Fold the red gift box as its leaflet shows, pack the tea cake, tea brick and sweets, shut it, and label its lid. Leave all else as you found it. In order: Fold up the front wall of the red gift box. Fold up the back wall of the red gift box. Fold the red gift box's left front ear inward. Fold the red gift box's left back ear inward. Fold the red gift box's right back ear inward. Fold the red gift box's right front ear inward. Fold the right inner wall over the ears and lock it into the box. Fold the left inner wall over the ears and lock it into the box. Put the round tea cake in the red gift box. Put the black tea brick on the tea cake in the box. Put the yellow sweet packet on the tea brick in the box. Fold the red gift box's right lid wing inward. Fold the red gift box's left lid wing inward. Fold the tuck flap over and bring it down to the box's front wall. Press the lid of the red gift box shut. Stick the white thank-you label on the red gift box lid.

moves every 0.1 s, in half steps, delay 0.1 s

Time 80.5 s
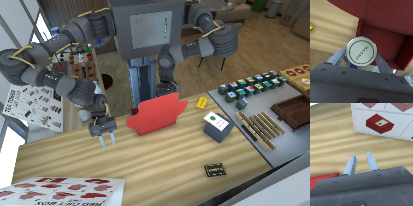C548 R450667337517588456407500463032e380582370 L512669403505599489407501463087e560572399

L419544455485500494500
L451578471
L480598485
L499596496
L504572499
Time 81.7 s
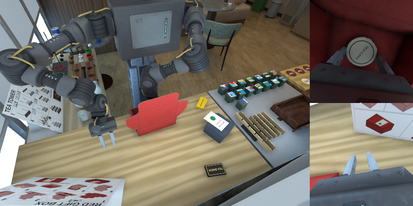C548 R450667337517588456407500463032e380582370 L500692396507598483407501463087e545591400

L500498502
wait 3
L502498500500500500511
hold
hold
L500500500
hold
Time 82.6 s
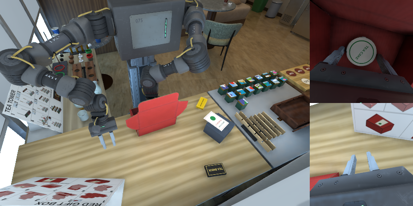C548 R450667337517588456407500463032e380582370 L500692396508598483407501463098e545591400

L500496500
L500466502
L502416502
L513388508500500502500
Re502500500 L534394519504500503500e543406496
L564426537510500503500e566418501
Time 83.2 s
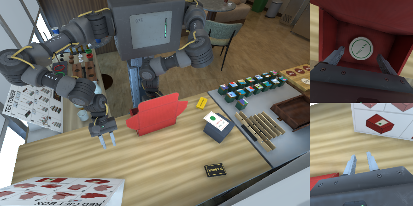C548 R450667337517588456407500463032e380582370 L502676397507598483407500463098e550576399

L594458551513500506500e598444507
L613480557517500508511
L626492557521500509500
L633498548521500507500
L637502534521500507500
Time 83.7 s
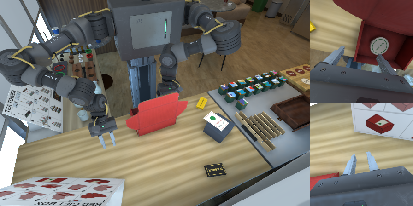C548 R450667337517588456407500463032e380582370 L527667409501600495407499463107e582569403

L635502516516500504500e652498569
L633500497510502503500e635490576
L619498467500504500500e604488568
L600498430490504497500e566490549
L582498400481506493500e535490529
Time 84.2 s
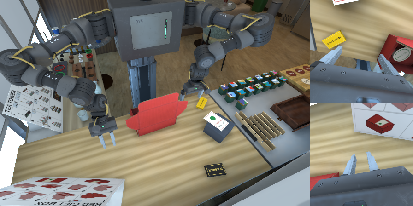C548 R450667337517588456407500463032e380581370 L558667408498600503407499464109e612568420

L568496380475510493500e518492516
L556496368473512492500e505498505
L544496363473510492500e493504493
L532496361473510492500e478506481
L519496359473510492500e469512474
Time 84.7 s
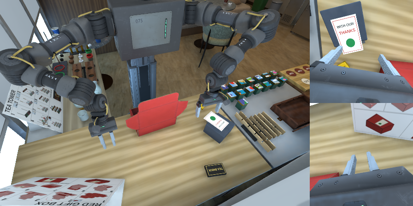C548 R450667337517588456407500463032e380581370 L574667378503598483404498472109e613567421

L505496355473512492500e458514466
L493494354475512493500e447514461
L489494353475512493500
L485494353474510495500
L486504363476510495500
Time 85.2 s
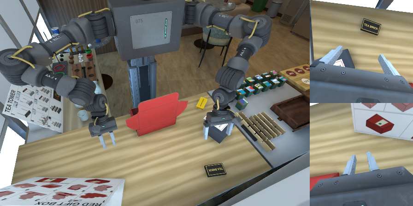C548 R450667337517588456407500463032e380581370 L575666342506593463402499482109e600572411

L486522379480510495500
L487552412484508496500
L489584444
L492584473494502499500
L493552489
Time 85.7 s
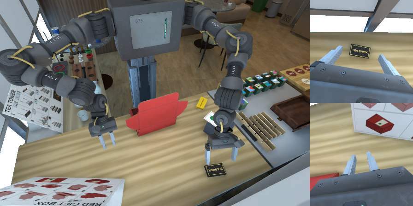C548 R450667337517588456407500463032e380581370 L573677319506587452401500488109e586588405

L494516497496500499500
hold
L496500501
hold
hold
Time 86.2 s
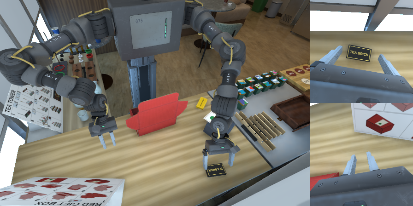C548 R450667337517588456407500463032e380581370 L573681319506586450401500488109e585590405

L498500500
L498500500
L498500500
hold
hold
